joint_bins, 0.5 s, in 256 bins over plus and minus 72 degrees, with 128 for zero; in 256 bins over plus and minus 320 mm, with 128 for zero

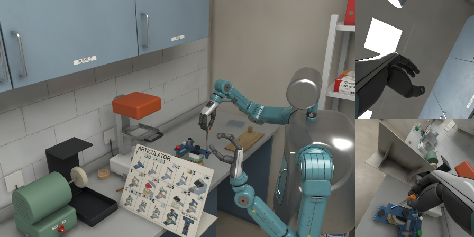R joints 61 49 -25 105 82 -93 -9, 481 -259 1184, 3 2 -100, 66 75 3, 6, tips 15 35 124, 24 57 125, 6 57 125. L joints 0 8 -1 138 6 25 -5, 384 216 1344, 85 -7 52, 53 9 -84, 36, tips 15 -21 124, 24 -72 126, 6 -72 125. Torso joints 387. Base. Camera 270 1334 1896, 21 -90 -38, -98 -22 -2

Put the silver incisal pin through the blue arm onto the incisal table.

120 130 128 131 125 134 126 0 128 128 128 128 127 128 128 128 128 128 128 128 128 128 128 128 96 128 128 128 128 128 128 128 128 128 128 128 128 128
